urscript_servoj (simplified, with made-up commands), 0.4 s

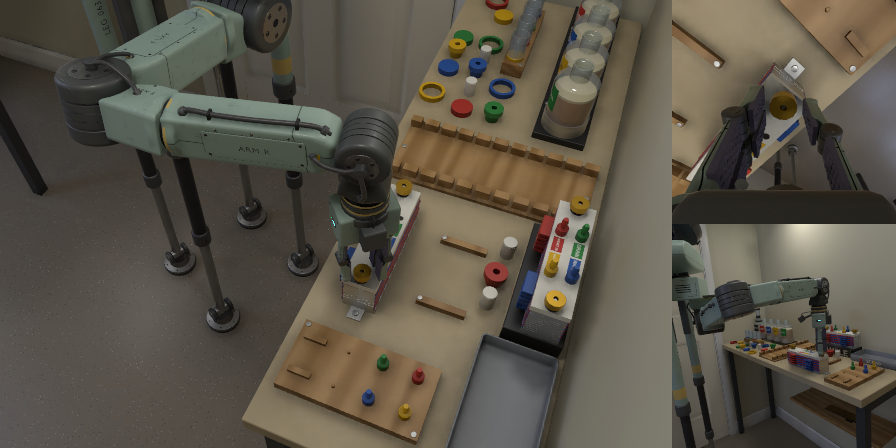R joints 73 102 -83 110 104 -92 61, 666 -134 104, 0 0 -100, -40 -92 0, 37. Torso joints 593. Base. Camera 1058 -512 889, -48 40 -78, 65 76 -1
servoj([1.2806, 1.7785, -1.4573, 1.9213, 1.8076, -1.6026, 1.0663])
rq_move(177)
set_torso([0.593])
set_base([0.000, 0.000, 0.0000])

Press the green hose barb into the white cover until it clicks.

servoj([1.2482, 1.7711, -1.4238, 1.8442, 1.8055, -1.6535, 0.8378])
rq_move(192)
set_base([0.000, 0.000, 0.0001])
